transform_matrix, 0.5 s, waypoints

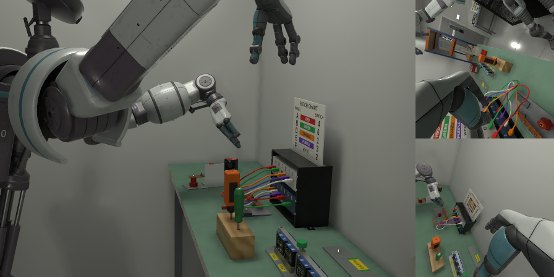R 500 -334 1456, 0 0 -100, 100 0 0, 119, tips 21 -14 152, 30 130 154, 6 130 155. L 817 33 1137, 42 -41 -81, 69 72 0, 6, tips 21 -39 153, 24 -77 155, 9 -53 91. Base. Camera -442 -1000 1470, 72 67 -19, 69 -73 2
right matrix: 0.000 1.000 -0.003 0.500 1.000 0.000 0.000 -0.334 0.000 -0.003 -1.000 1.456; gripper: 0.119; thumb: 0.021 -0.014 0.152; index: 0.030 0.130 0.154; middle: 0.006 0.130 0.155
left matrix: -0.585 0.693 0.422 0.817 0.561 0.721 -0.407 0.033 -0.586 -0.002 -0.810 1.137; gripper: 0.006; thumb: 0.021 -0.039 0.153; index: 0.024 -0.077 0.155; middle: 0.009 -0.053 0.091
base: 0.000 0.000 0.000

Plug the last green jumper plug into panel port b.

right matrix: 0.000 1.000 -0.002 0.500 1.000 0.000 -0.001 -0.334 -0.001 -0.002 -1.000 1.457
left matrix: -0.586 0.743 0.322 0.778 0.650 0.669 -0.360 0.084 -0.483 -0.002 -0.876 1.168; thumb: 0.022 -0.040 0.153; middle: 0.008 -0.054 0.093
